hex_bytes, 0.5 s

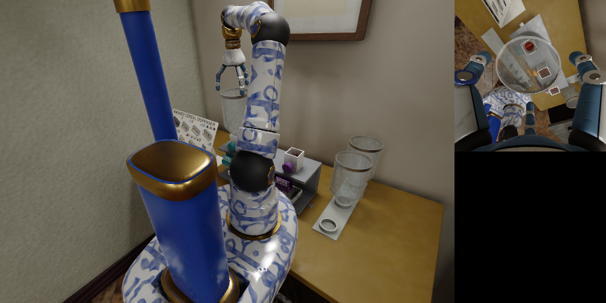R 13 263 943, 0 100 1, 98 0 -21, 136, tips 0 -76 147, 66 38 147, -66 38 147. Base. Camera 716, -4 52 85, 100 8 0

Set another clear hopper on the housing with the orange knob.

64BC067238207F25B50B2800800800800800800800800800800800800
